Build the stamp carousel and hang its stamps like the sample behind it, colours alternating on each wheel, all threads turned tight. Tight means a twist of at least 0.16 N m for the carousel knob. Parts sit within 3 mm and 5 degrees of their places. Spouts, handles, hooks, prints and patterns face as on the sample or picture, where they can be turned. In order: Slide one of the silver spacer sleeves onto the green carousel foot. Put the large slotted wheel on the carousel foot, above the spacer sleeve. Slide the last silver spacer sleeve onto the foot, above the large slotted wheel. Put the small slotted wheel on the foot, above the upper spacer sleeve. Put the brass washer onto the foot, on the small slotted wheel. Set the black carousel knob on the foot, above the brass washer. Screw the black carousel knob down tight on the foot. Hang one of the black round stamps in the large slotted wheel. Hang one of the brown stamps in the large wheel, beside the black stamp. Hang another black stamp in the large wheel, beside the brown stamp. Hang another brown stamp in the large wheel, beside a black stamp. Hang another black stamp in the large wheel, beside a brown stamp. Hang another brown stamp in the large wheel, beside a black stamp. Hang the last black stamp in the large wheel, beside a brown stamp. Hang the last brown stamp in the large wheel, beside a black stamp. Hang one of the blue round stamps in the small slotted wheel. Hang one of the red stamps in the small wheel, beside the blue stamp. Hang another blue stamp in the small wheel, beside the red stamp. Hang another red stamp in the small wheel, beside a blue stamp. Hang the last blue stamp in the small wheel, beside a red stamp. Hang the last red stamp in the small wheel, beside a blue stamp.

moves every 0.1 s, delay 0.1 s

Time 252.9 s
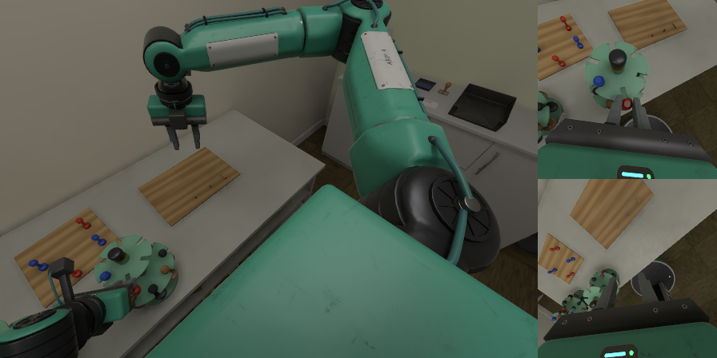C551 R450596355490599499597510521039e546537378 L419637285489582556598500519019e356555204

L490499511500502500500
L489499505500504500500e498499488
L485499499500508500500e497503474
L481500495500512500500e496501464
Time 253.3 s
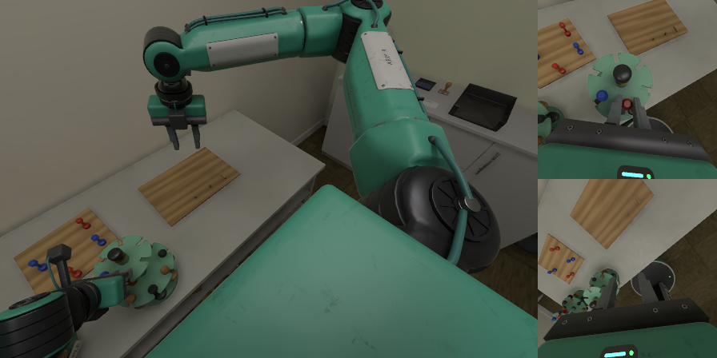C551 R450596354490599499597510521039e546537378 L415637290491582557599500516019e356553203

L478499498501514500500e498497467
L479500501501513500500e500495477
L485501503501509500500e500496487
L492503502500505501500e500500496
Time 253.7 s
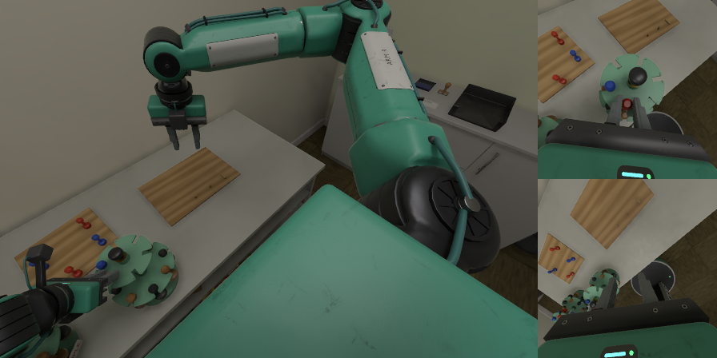C551 R450596355490599499597510521039e546537379 L407637290501582557600500498019e355553191

L498501501500502501500
L500500500500501500515
L501499499
hold
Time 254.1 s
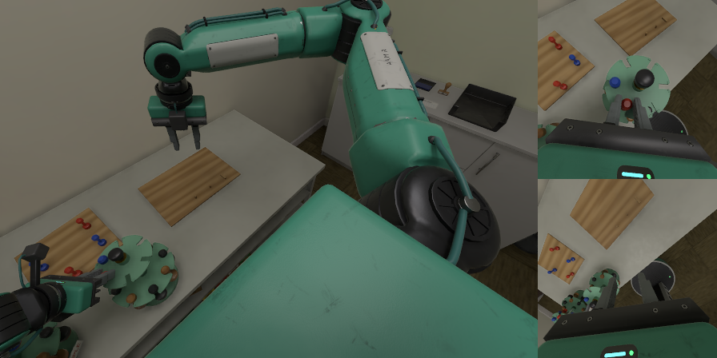C551 R450596355490599499597510521039e546537378 L404638290504582557600500493032e355553189

hold
hold
hold
L501492494
L499486489500500500503
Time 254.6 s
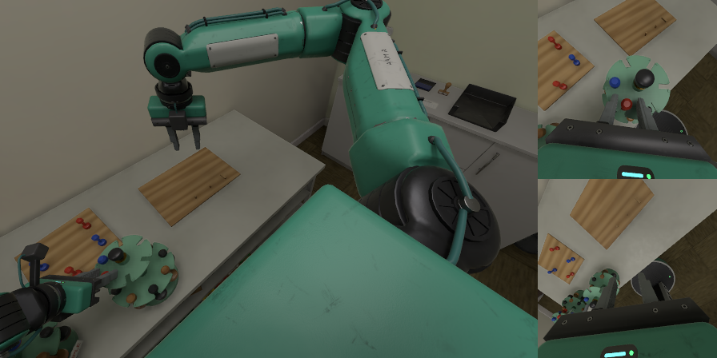C551 R450596355490599499597510521039e546537378 L404638290504582557600500493034e355553189

L494484487500499500500
L487487489500497500500
L475496494500495500500
L464506501500493500500
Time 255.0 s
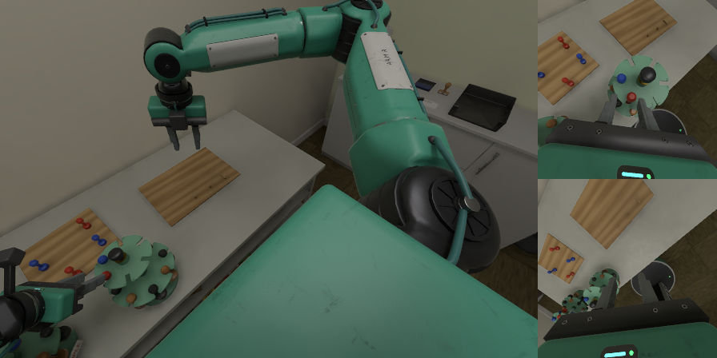C551 R450596355490599499597510521039e546537379 L400632286503582558600500496037e356549182

L456514509500490500500
L455519515500489500500
L458522523500489500500e498510522
L463523529500489500500e498513531
